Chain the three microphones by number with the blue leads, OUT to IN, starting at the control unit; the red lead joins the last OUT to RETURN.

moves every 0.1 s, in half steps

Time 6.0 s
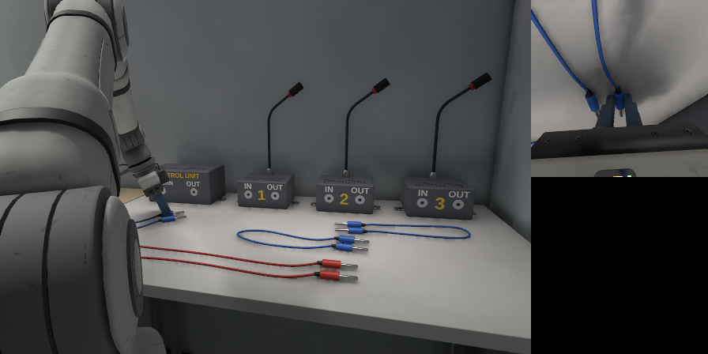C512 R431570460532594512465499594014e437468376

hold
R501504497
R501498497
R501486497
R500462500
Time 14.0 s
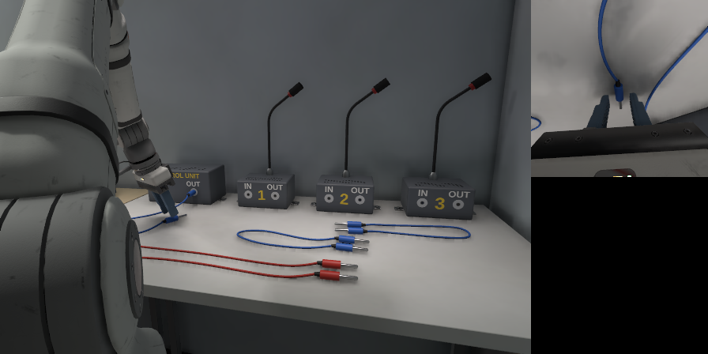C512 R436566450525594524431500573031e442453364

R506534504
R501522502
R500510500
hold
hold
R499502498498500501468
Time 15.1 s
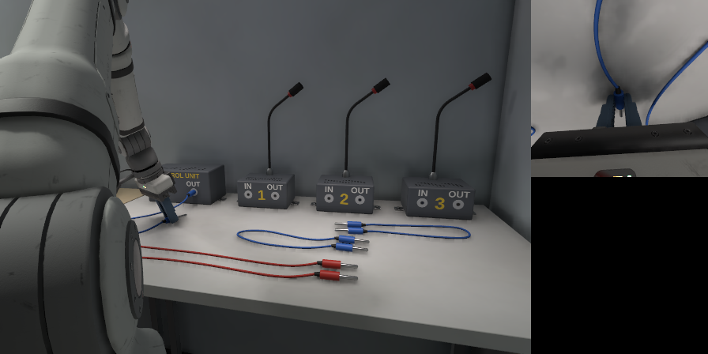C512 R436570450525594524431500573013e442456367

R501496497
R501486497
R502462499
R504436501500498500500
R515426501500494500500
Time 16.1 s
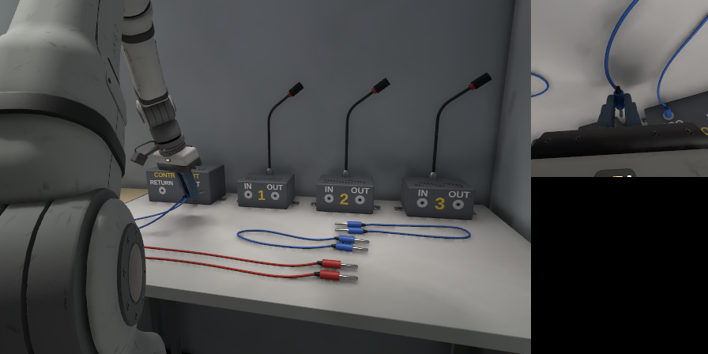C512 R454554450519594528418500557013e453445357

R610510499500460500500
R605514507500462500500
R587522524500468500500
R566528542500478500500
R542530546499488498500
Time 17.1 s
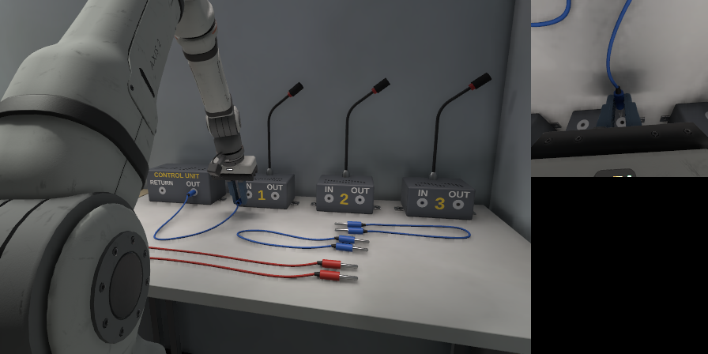C512 R481561459510594533404500528013e468452365

hold
hold
R503500509
R507500521
R510502528
R510500533
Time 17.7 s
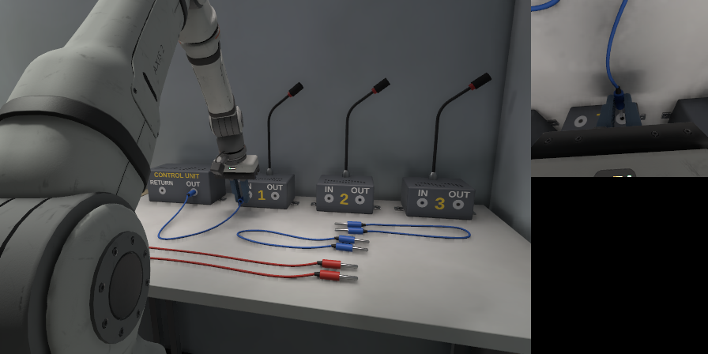C512 R483562464510594533404500528013e468454367

R510500533
R510498533
R512500532
R512500534
R512500534
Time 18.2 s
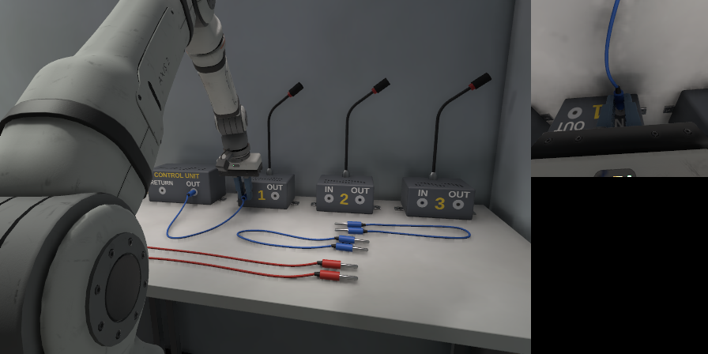C512 R484562470510594532404500528013e470459372

R514500538
R509500526
R507500521506500500500
hold
hold
R505500515
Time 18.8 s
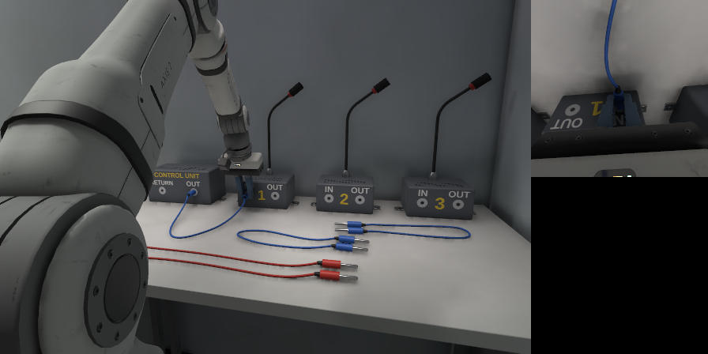C512 R485561472509595531404500528013e470461374

R505500509
R503500503
R502500499
R501500497
hold
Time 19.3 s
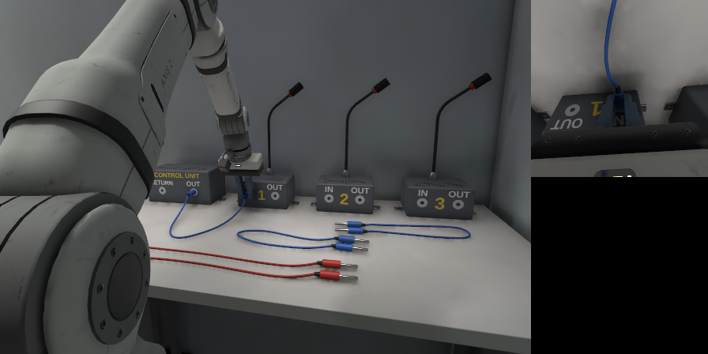C512 R485562472509594533404500528013e470460373

hold
R501498497502500499519
hold
hold
hold
R500500500
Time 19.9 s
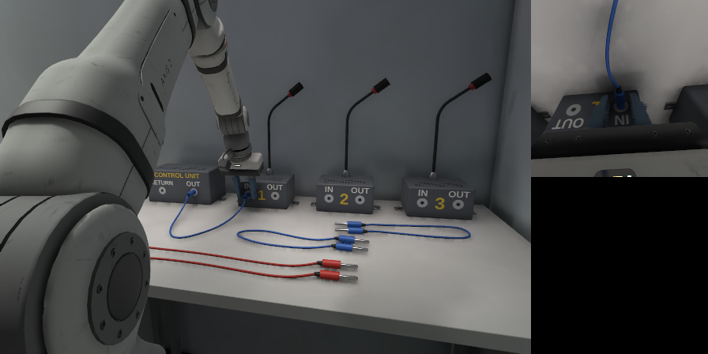C512 R485561472509594533404500528032e470459372

hold
hold
hold
R498488494
R497472486
R497450474500504500500
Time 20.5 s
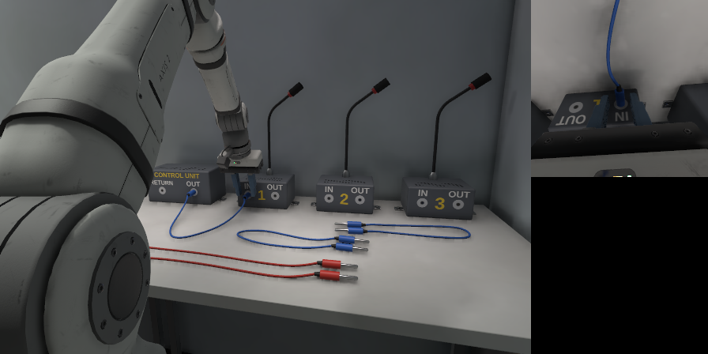C512 R485558470509594533404500528032e470458371

R499440462500508500500
R517450452499520498500
R539468443499534498500
R561488433500550500500
R573496425500560500500
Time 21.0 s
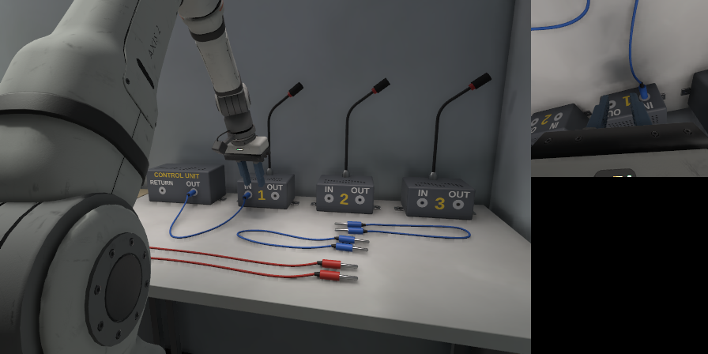C512 R493549456519594530416500554032e470448360

R580500420500566500500
R581502418497568499500
R581502418498568501500
R580500416500568500500
R580500416499568498500
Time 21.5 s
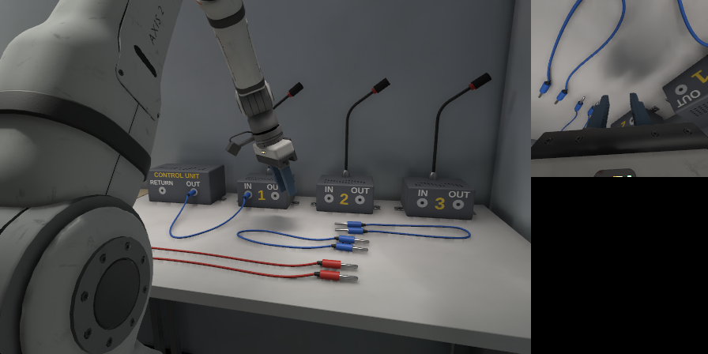C512 R514550435531594514461499592032e475443352

R578502417499568498500
R577508417500568500500
R575512420500566500500
R565518428498558501500
R552520443497548499500
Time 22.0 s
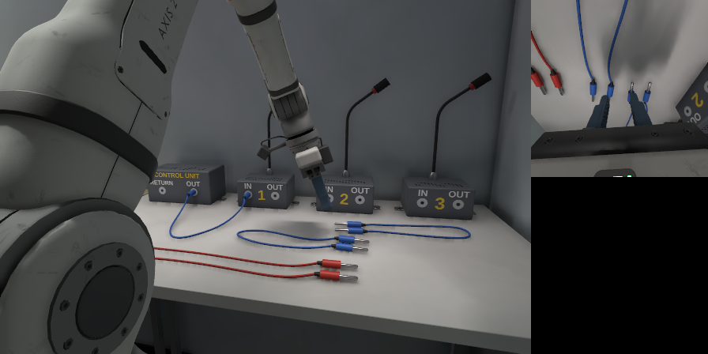C512 R532553415533594495516500599032e483442349

R534518460499532498500
R521512475500520500500
R510504488
hold
R500500500
hold
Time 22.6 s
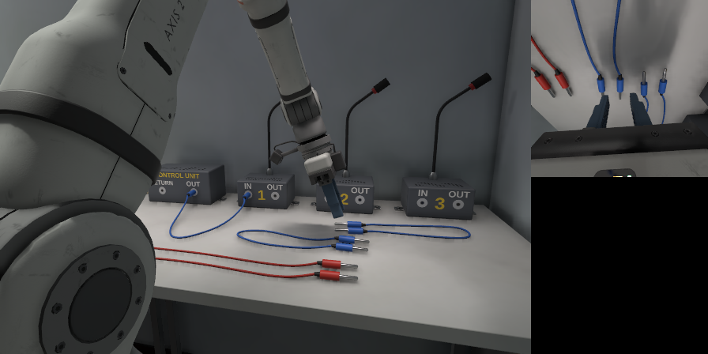C512 R536555410532594490528500596032e486443349

hold
hold
R504508499500504500500
R510520498500508500500
R518538496500510500500
R521550494499512498500
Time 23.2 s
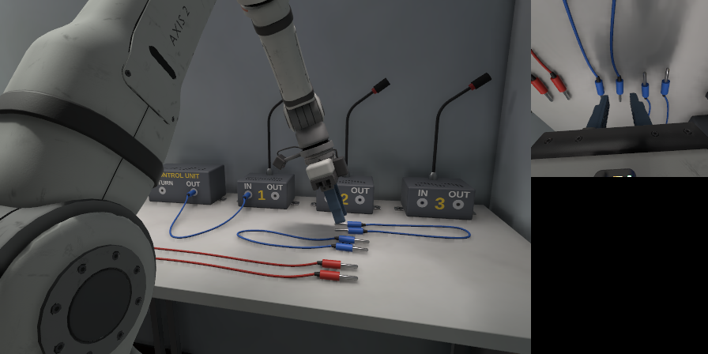C512 R538559410532594489532500595032e488445351

R519554493499510498500
R514550497
R508536497
R504524499
hold
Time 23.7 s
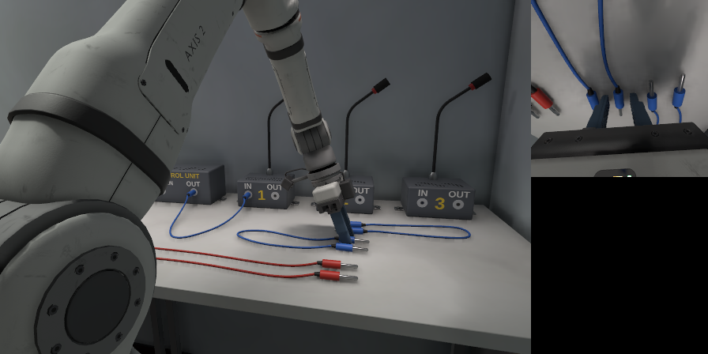C512 R541570409532594487536500593032e492450357

hold
hold
R499504498501500502468
hold
hold
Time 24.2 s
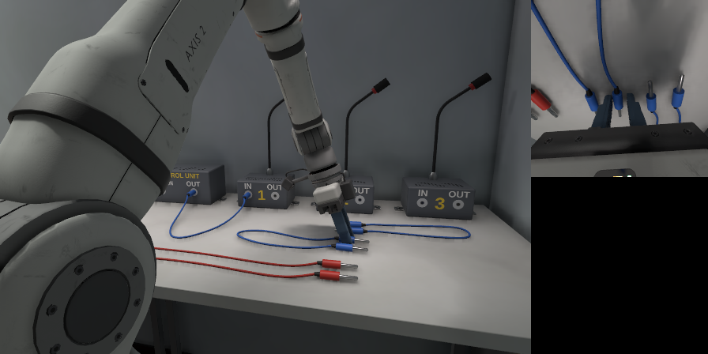C512 R542570410532594488536499593018e492450356

R499502496
hold
hold
R499496498
R499484498
R500458500
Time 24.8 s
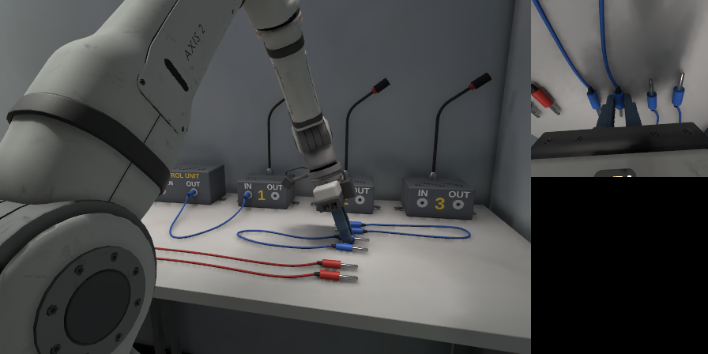C512 R541568409531594488536500593013e492450356

R497432503500498500500
R488424509500488500500
R477434519500474500500
R464458530499458498500
R451482541500444500500
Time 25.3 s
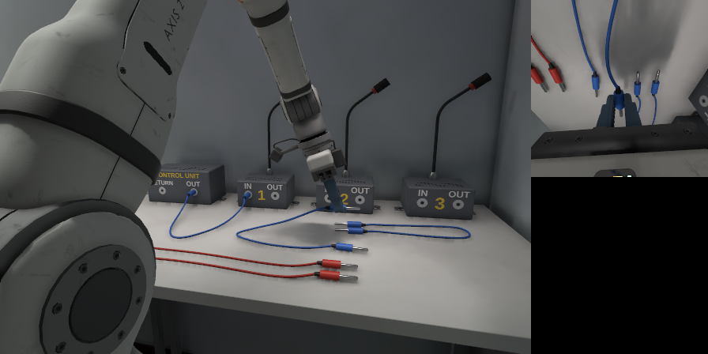C512 R536553414534594495515500599013e486443349

R442498546498436501500
R441502549500434500500
R439504550500432500500
R439504550501432502500
R438506548501434502500
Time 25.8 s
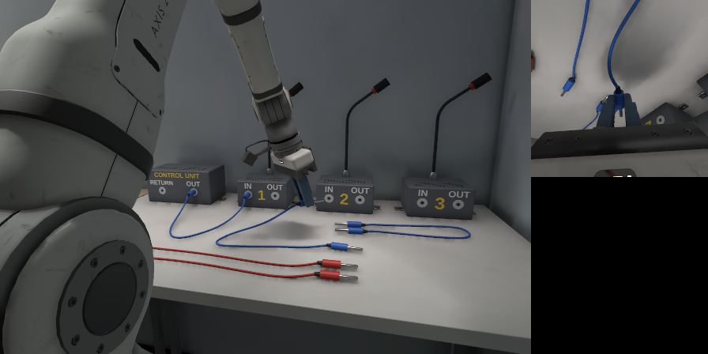C512 R520554426531594514457500590013e479441349

R438504546501434502500
R436504546501434502500
R437504548500432500500
R437506550500434500500
R441508553501436502500
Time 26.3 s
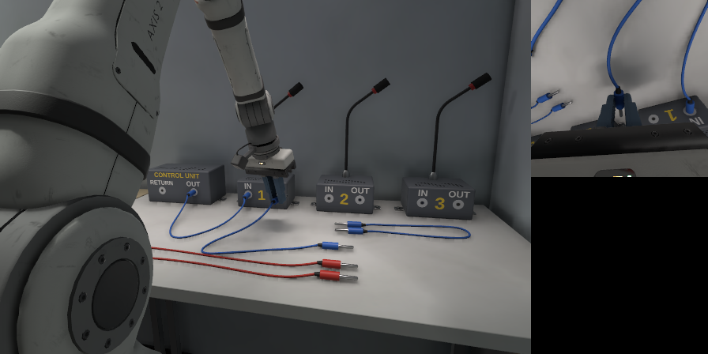C512 R504555439518594529414501552013e476441351

R456518560501446502500
R478528569500460500500
R493532564500476500500
R502524548
R505512526
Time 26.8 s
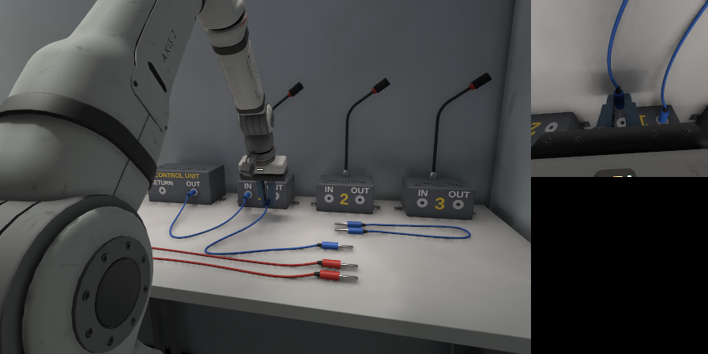C512 R500561453510594533404500529013e477449361

R503504509
R501500502
hold
hold
R503500509
R507500521
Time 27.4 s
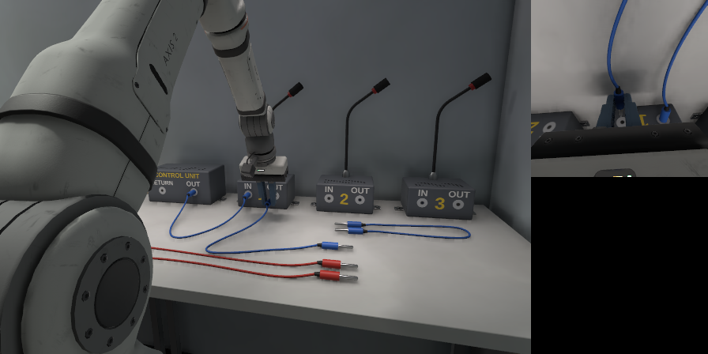C512 R501561455510594533404500529013e477451363

R508500529
R509500531
R509498531502498499500
R512500532
R512500532
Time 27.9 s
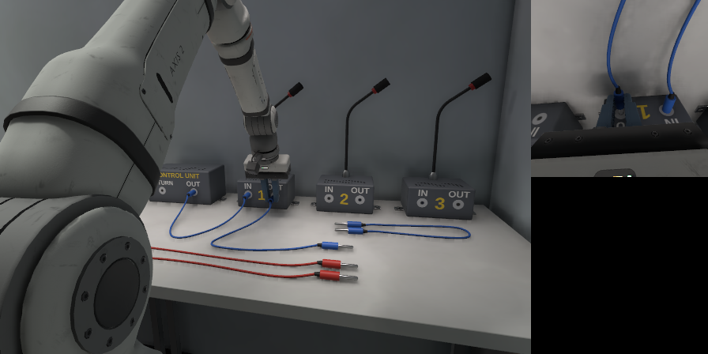C512 R503562462510594533404500528013e479455367

R510500533
R510500533
R512500532
R507500521
R507500521
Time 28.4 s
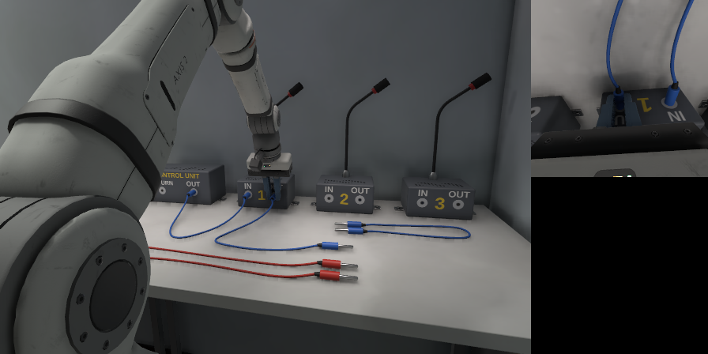C512 R504561466509594532404500528013e480459370

hold
hold
R505500515
R503500509
R501500504
R500500500
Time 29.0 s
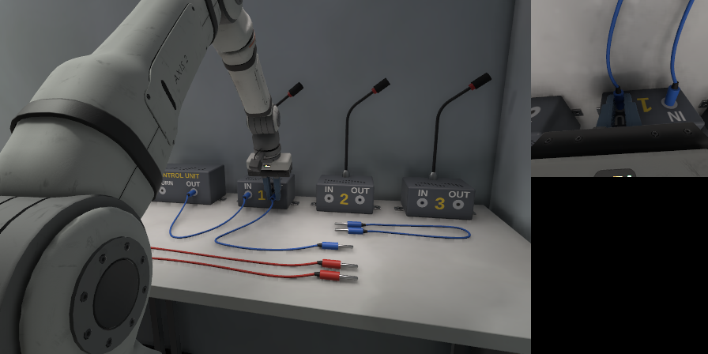C512 R504562466510594533404500528013e479458370

R499500498
hold
hold
R499500498500500500518
hold
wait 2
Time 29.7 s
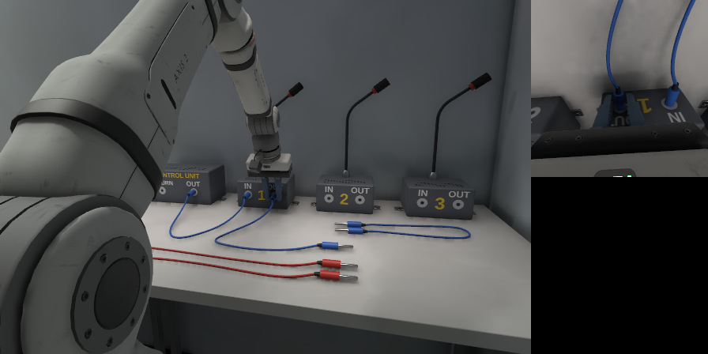C512 R504562466510594533404500528025e479458370

hold
hold
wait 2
R500486494
R497472486
R496450472500504500500
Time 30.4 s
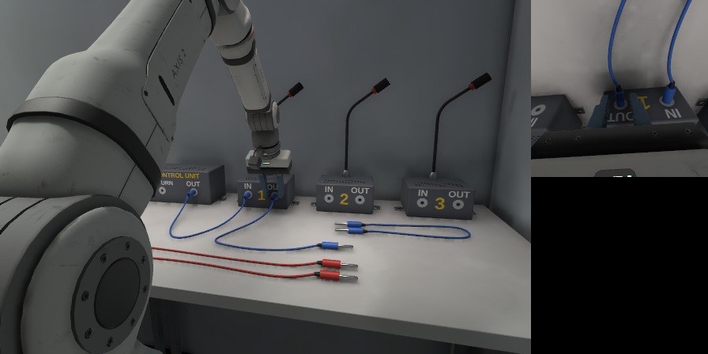C512 R504558464510594533404500528031e479456368

R496438459500510500500
R507448442500524500500
R521470429500540500500
R533490416500554500500
R541498407500564500500
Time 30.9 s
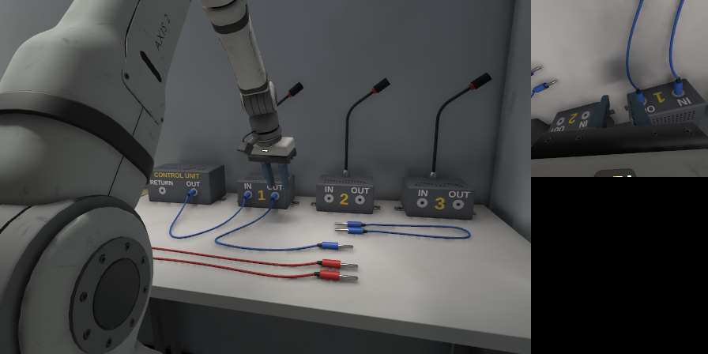C512 R508549447520594529418500557031e476445355

R541500400498568501500
R541502400498570501500
R541502400499570498500
R541502400499570498500
R539508401498570501500
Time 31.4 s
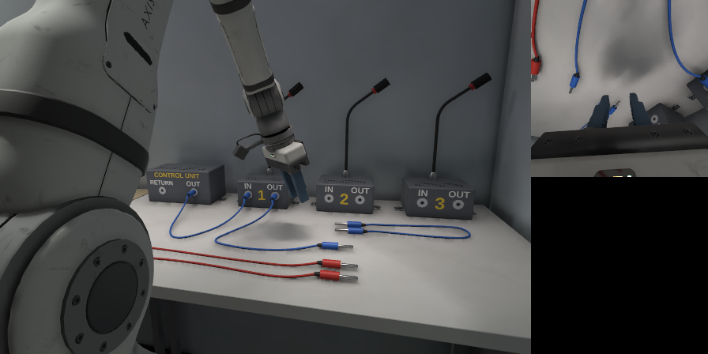C512 R518550422532594512465500594031e477438345

R539514401498568501500
R534520411498560501500
R527518427499550498500
R518516449499536498500
R512512468500524500500
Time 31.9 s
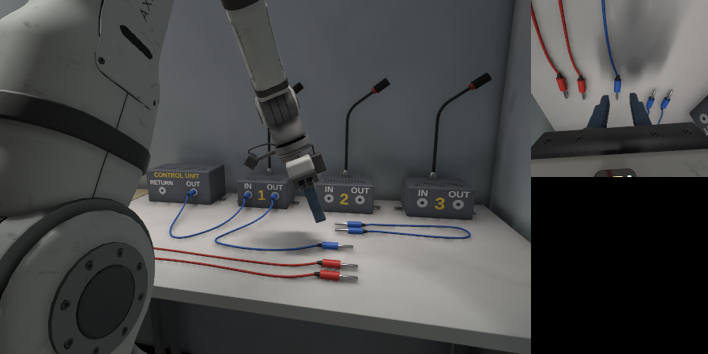C512 R525554403534594497509500600031e479437341

R505506483
hold
hold
R501500502
hold
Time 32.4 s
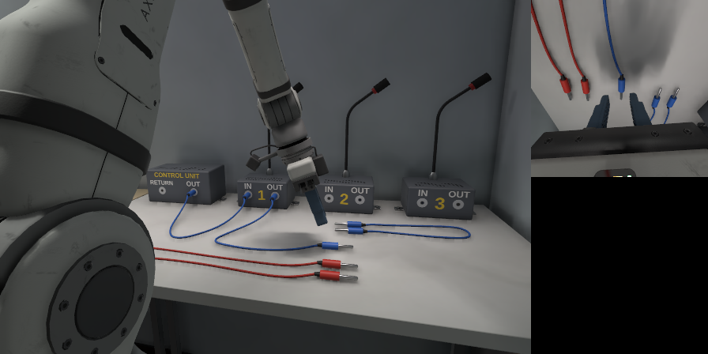C512 R526555402534594496512500599031e480437341

hold
R504508501500504500500
R511520500500508500500
R518538502500512500500
R522550503500512500500
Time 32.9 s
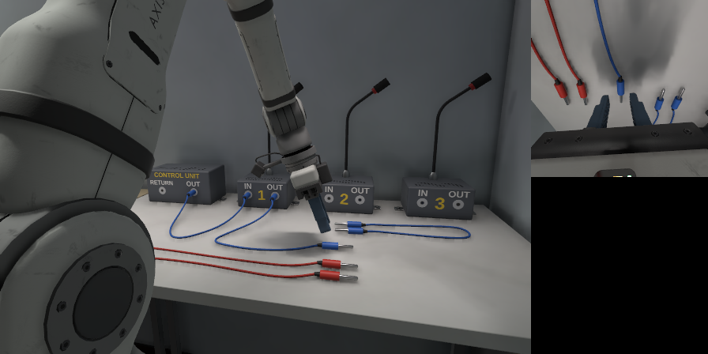C512 R528560402533594494518500598031e482439344

R522554501500510500500
R517548500
R508536499
R502524499
hold
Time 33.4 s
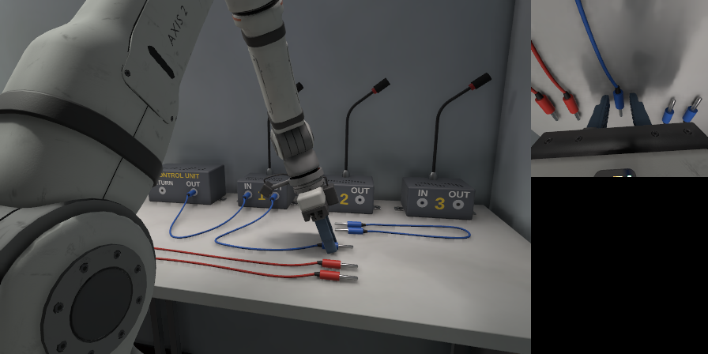C512 R531570402533594493521500598031e486444351

hold
R500504500
hold
R500504500498500501469
hold
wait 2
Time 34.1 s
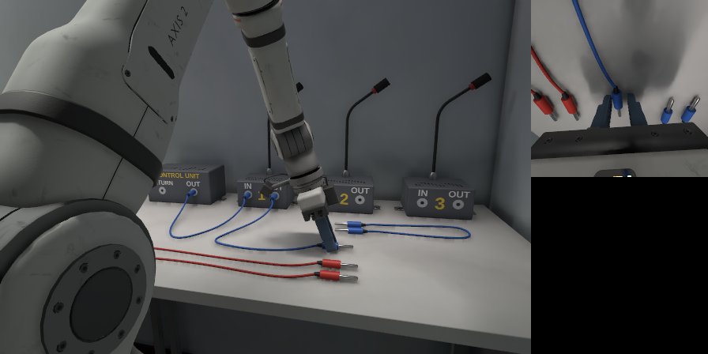C512 R531570403533594493521499598020e486444351

hold
hold
R499500496
R499490496
R499472498
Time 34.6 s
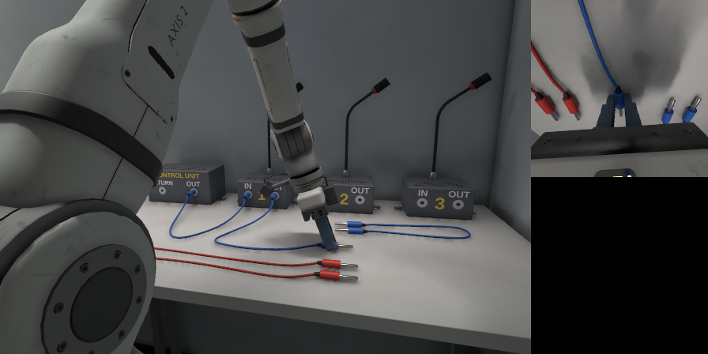C512 R531569402533594493521500598013e486444351

R501444502500496500500
R502424506500492500500
R504428516500478500500
R504446528500460500500
R504474541500446500500
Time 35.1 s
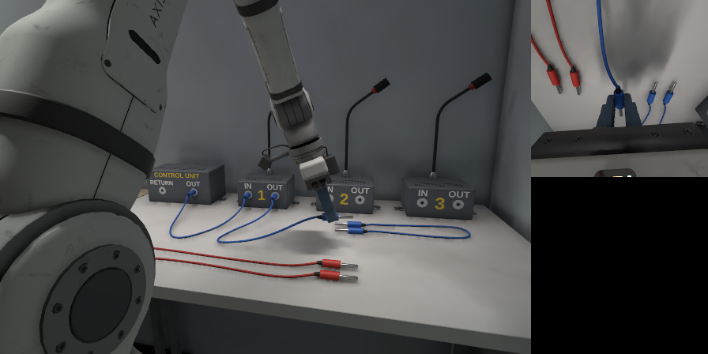C512 R532554405534594498506500600013e482438343

R504492547500438500500
R505504549500434500500
R505506549501432502500
R505504549501430502500
R503504550500430500500
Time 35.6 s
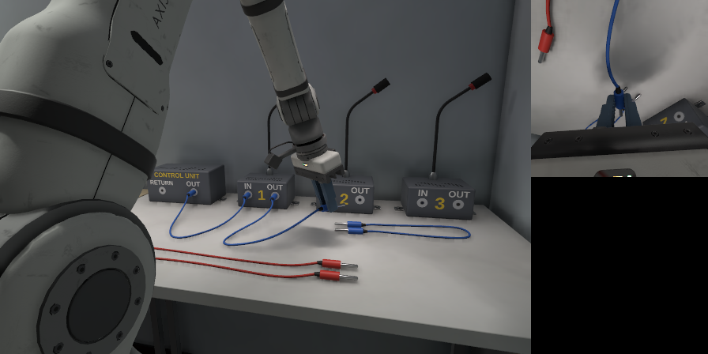C512 R533554418529594517450500587013e484439344

R501504549500432500500
R501504549501432502500
R504508552501432502500
R506512559500434500500
R510524569500448500500
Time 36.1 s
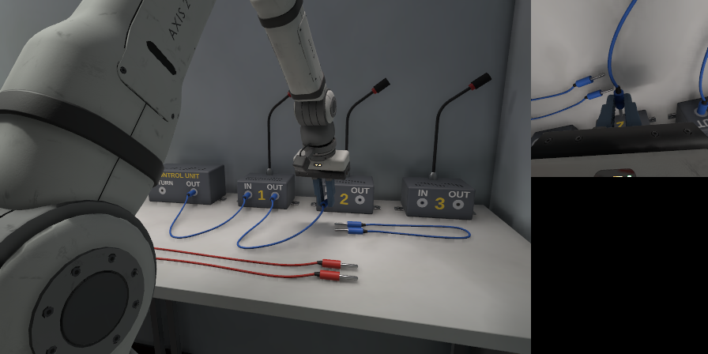C512 R534556431515594530410500544013e490444349

R515530571502464499500
R514530557502482499500
R510518539
R504508518500498500500
hold
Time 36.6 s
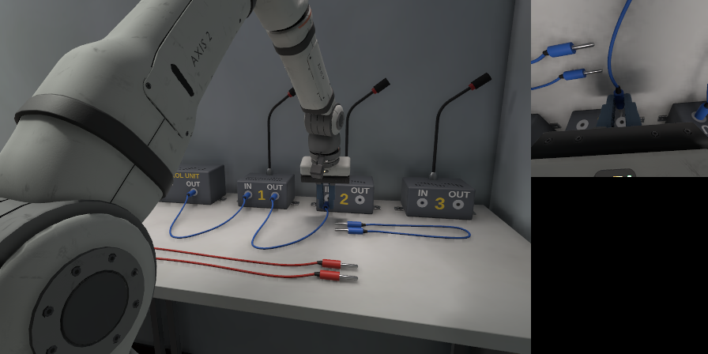C512 R536562444510594532404500528013e494452358

hold
hold
hold
R503500509
R507498521502500499500
R511500530
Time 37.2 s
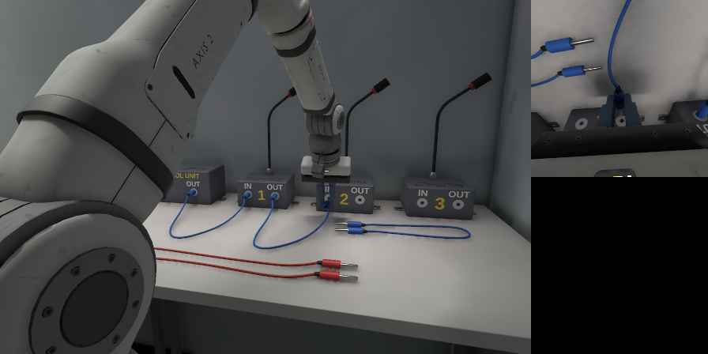C512 R537561446510594533404500528013e495454359

R509500531
R510500533
R510500533
R510500533
R510500535
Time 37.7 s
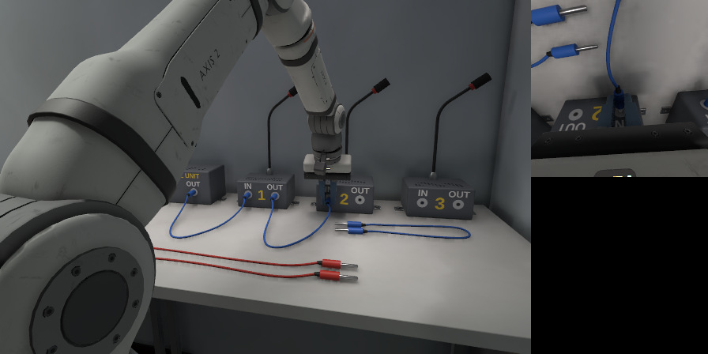C512 R539561453509594532404500528013e497459364

R510500535
R512500538
hold
R507500521
hold
hold
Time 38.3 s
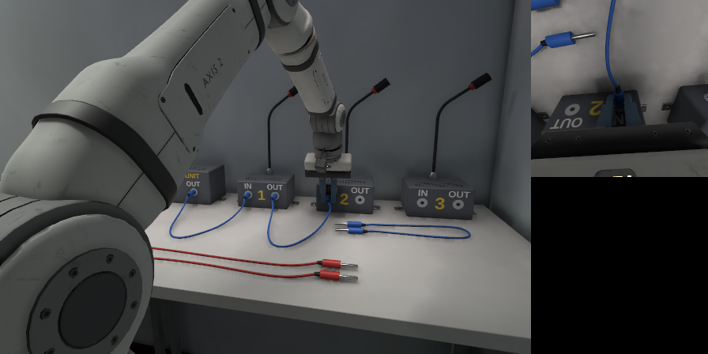C512 R540561456509595531404500528013e497462366

R505500515
R504500511
R502500506
R500500500
hold
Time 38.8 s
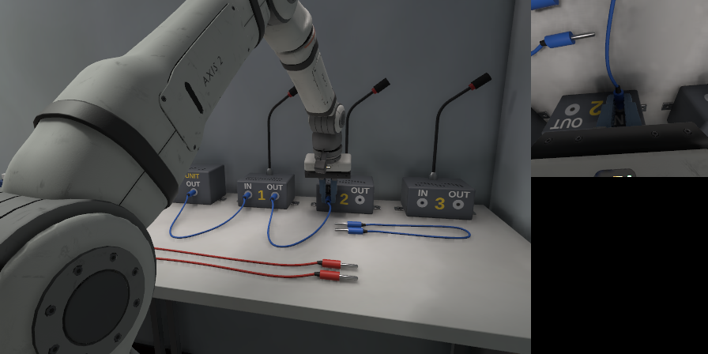C512 R540562456510594532404500528013e497461365

hold
R500500500502500499518
hold
hold
hold
hold
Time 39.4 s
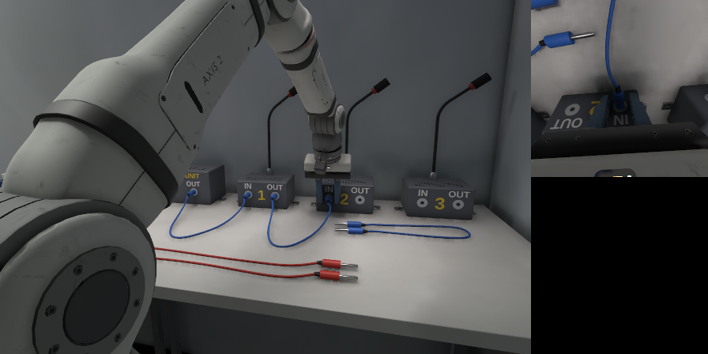C512 R540562456510594533404500528031e497460365

hold
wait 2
R500488494
R497472486
R495450474500496500500
R495440468500490500500
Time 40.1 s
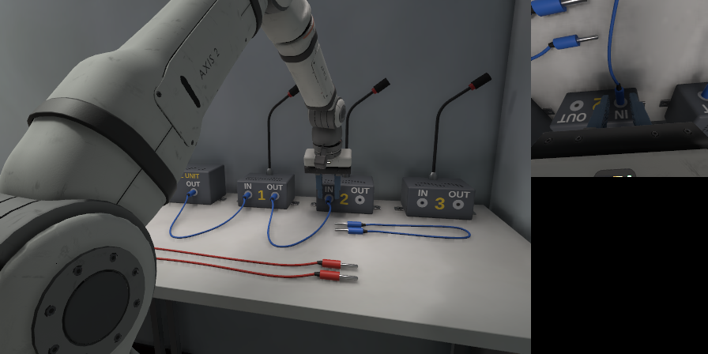C512 R540556453510594533404500527031e496457362

R500450466500474500500
R509470471501458502500
R516490475499444503500
R519498476500436500500
R521502475500432500500
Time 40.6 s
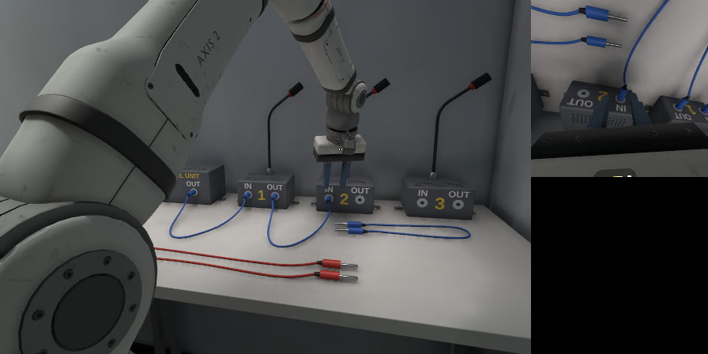C512 R542549446496594534401500489031e499453356

R523502475500432500500
R523504475500432500500
R520504474500432500500
R522508473500432500500
R524510472500432500500
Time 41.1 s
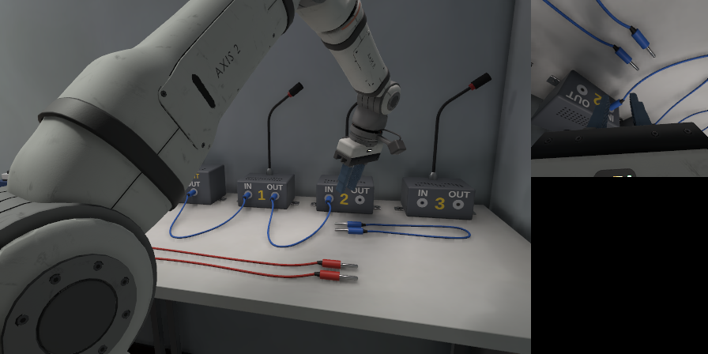C512 R548550439478594526424500435031e508459357

R524512472500432500500
R523514470500432500500
R522516473500436500500
R523514475500442500500
R517510481500456500500
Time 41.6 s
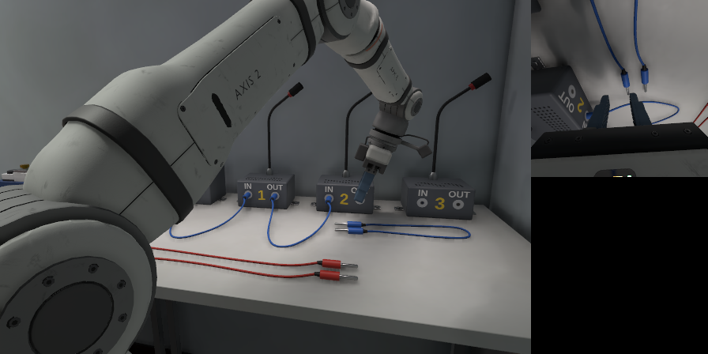C512 R554554432467594510472500404031e515468360

R510506488498472501500
R504502494500486500500
R501502497
hold
hold
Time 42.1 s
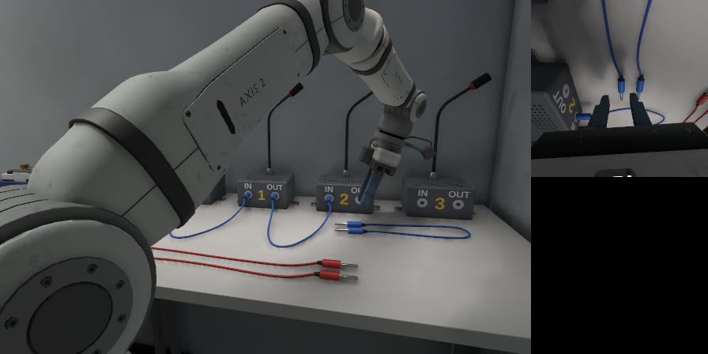C512 R555555431466594505485500401031e517471361

R496508499500502500500
R489520498500504500500
R480538497500506500500
R474550499500508500500
R477554500
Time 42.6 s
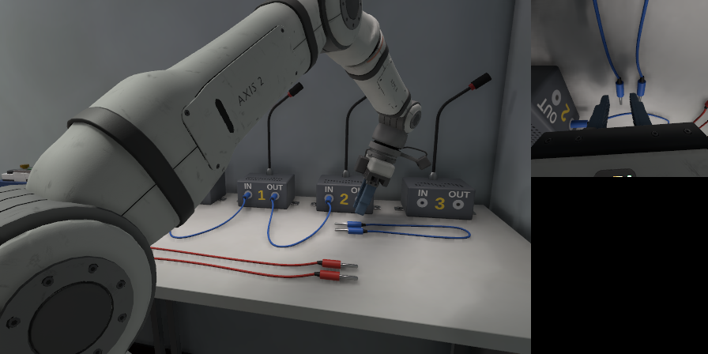C512 R552562430467594507481500402031e516470361

R484548502500504500500
R492536501
R497522499
R499512498
hold
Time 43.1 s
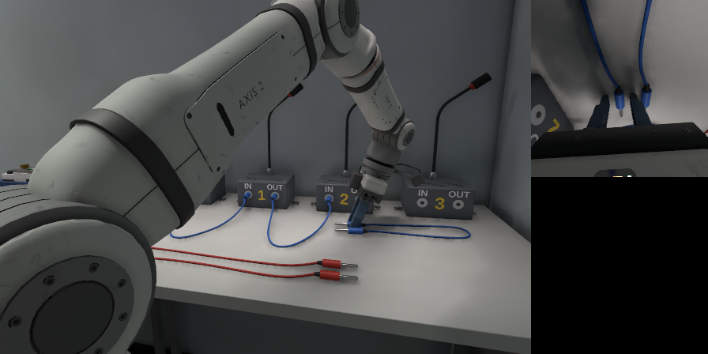C512 R549570431467594507480500402031e516472363

hold
R499504498498500501468
hold
hold
hold
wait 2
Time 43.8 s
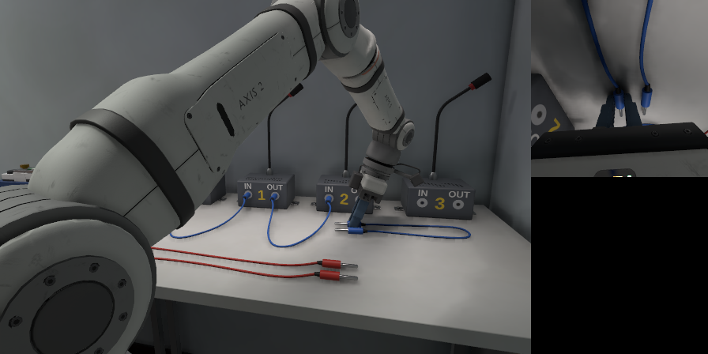C512 R549570431467594507479501402014e516472363

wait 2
R499498498
R499486498
R499462498
R502434499500502500500
R502424499500514500500
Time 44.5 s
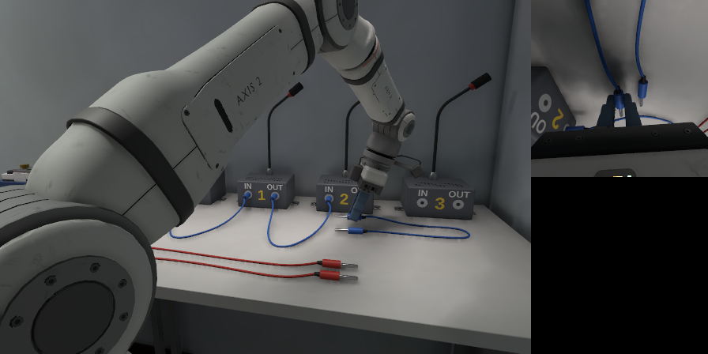C512 R549563430467594507479500402013e515469361

R502434499500528500500
R501454497500544500500
R502478499500556500500
R502496499500562500500
R503504497500564500500
